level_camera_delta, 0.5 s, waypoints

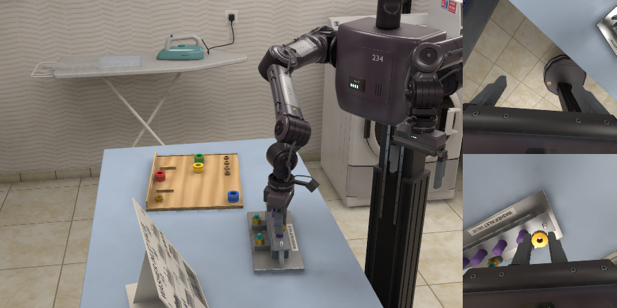R 119 874 1429, 0 100 1, -32 1 -95, 27. L 432 665 1315, 0 100 0, -67 0 74, 110. Base. Camera 1861, -1 42 91, 100 2 0

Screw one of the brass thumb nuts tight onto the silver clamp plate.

R503516485499499500490 L500500500500500500500 B500500500
